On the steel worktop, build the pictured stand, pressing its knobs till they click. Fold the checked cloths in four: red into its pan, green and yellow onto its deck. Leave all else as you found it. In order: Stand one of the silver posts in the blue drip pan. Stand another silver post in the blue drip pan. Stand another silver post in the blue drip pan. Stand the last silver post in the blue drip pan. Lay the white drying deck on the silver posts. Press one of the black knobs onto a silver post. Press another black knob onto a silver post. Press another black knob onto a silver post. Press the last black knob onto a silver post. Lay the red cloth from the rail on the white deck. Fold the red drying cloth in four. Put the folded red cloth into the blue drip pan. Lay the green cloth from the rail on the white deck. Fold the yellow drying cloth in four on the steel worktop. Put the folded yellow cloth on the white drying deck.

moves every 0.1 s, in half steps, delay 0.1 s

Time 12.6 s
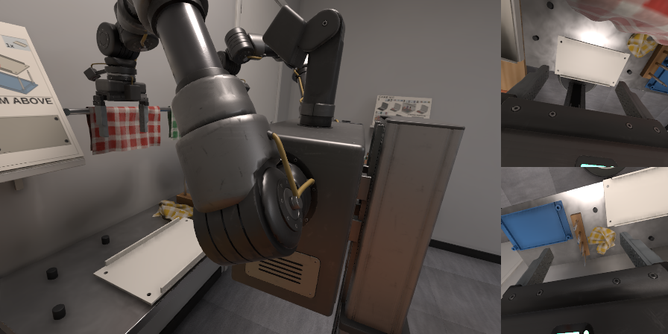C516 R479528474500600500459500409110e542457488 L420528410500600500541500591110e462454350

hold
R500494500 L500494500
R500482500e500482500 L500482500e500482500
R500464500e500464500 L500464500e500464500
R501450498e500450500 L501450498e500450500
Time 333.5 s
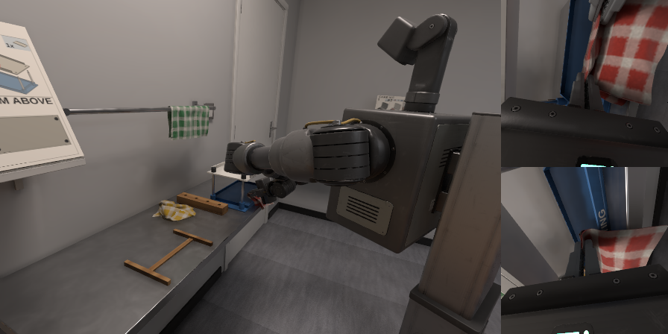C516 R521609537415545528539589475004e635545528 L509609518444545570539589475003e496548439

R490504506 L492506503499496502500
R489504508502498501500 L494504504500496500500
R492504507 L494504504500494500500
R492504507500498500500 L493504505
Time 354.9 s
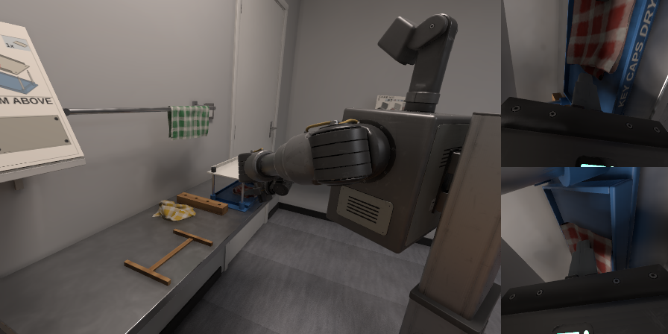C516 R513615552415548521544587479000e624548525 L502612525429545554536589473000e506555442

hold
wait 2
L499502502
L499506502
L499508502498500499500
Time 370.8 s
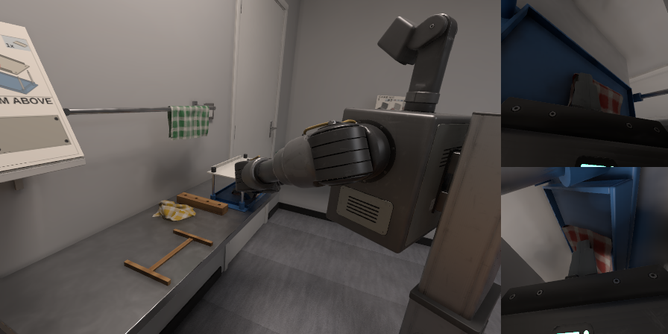C516 R513615552415548521544587479000e624548525 L488614537429541557535450580000e504561438

L508490497503502504500
L508488497
L509492495503502504500
L509492495503502504500
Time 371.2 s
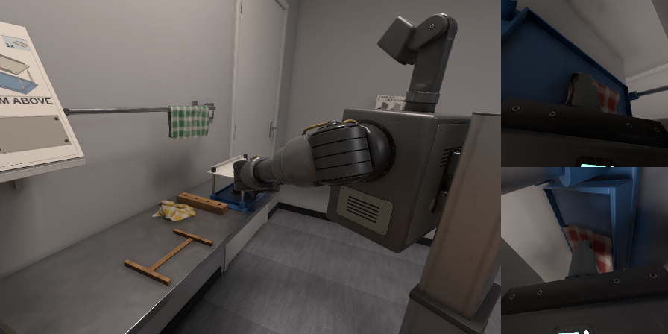C516 R513615552415548521544587479000e624548525 L490612537429539558536450578000e503561438

L509494495503502504500
L509494495503504504500
L509496495
L509496495503502504500
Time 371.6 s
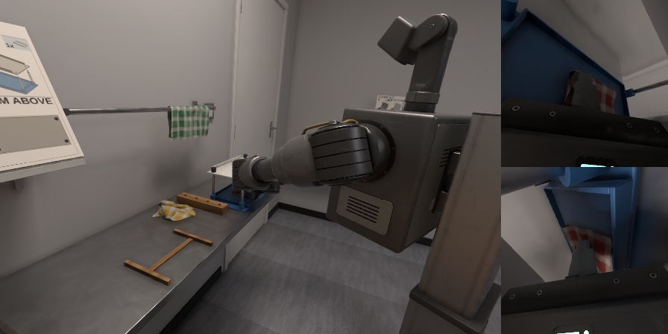C516 R513615552415548521544587479000e624548525 L492611536429536560539449577000e502560437

L508494497
L505496498502502501500
hold
hold
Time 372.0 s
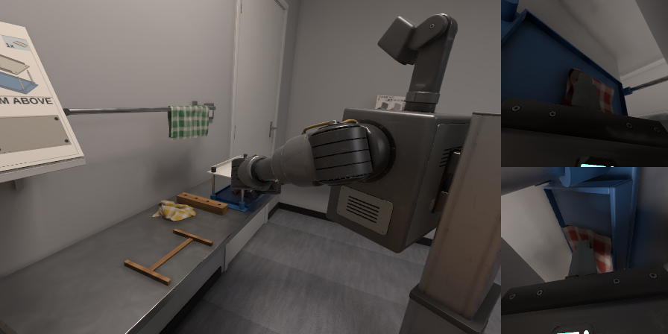C516 R513615552415548521544587479000e624548525 L493610535429535562541449576000e501560437

hold
R503496499 L509498495500502500500
R505490498501500503500 L519498489498504499500
R511486496503500504500 L527496480497504501500
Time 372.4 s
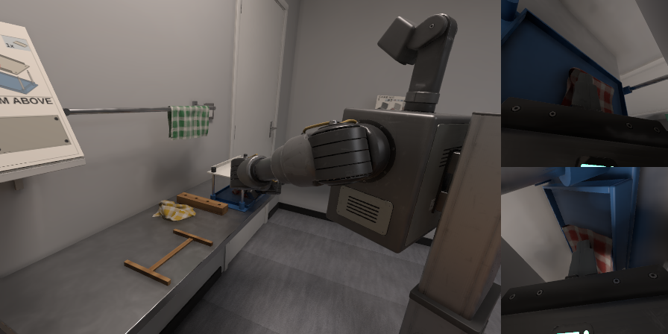C516 R513615552415548521544587479000e624548525 L494610534430535562541449575000e501559437

R517484497503500504500 L532494475497504501500
R522484495 L533494474499504502500
R526486492501500503500 L533494474502504501500
R528490491 L533494474501506503500
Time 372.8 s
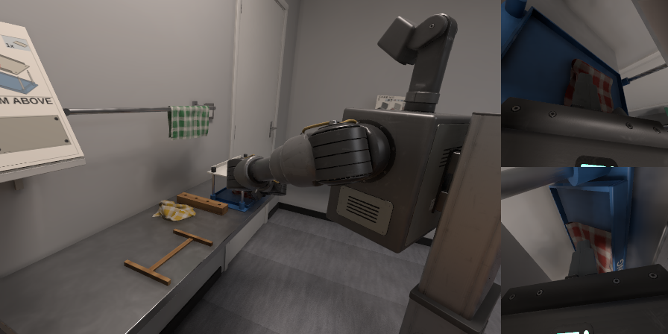C516 R517612551414546522542589480000e628546526 L500609530432535564544450575000e498560435

R531490491500500500500 L532494471498506504500
R532490489 L532494471496506505500
R532490489499500497500 L532494471496506505500
R531490486497500496500 L532492471489508508500
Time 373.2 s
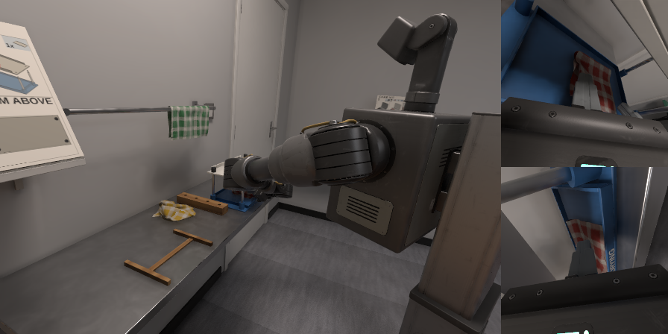C516 R523610549414546522542589480000e635544528 L507608524434535566548452573000e495559434

R529488485497500496500 L528490469484508510500
R528488483497500496500 L528490469479510512500
R527486484e523476507 L526488468478510514500
R529486485498498495500e523474507 L526488468477512516500
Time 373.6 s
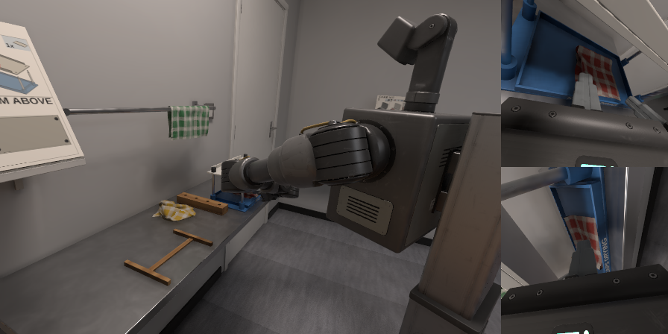C516 R529608546415548522544587479000e641541529 L512606518435537567556464575000e494561432

R529486485e529478505 L528488469477512516500
R527486484498500495500e527480504 L528488469477510516500
R527488484 L528490469478510514500
R525488485497500496500 L522492473481508511500
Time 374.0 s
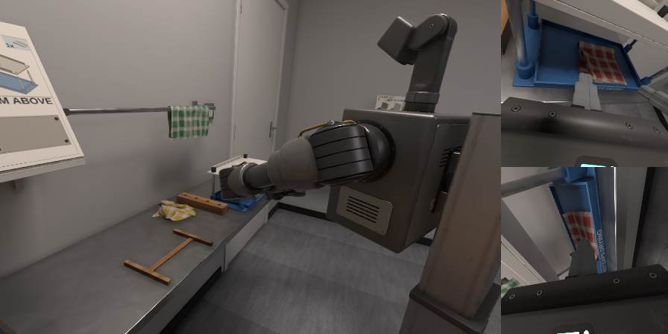C516 R535605543416551521547586478000e646537530 L518603512436541565565482574000e493565429

R520490490 L517494479485506508500
R510494494 L510496489490504506500
hold
hold
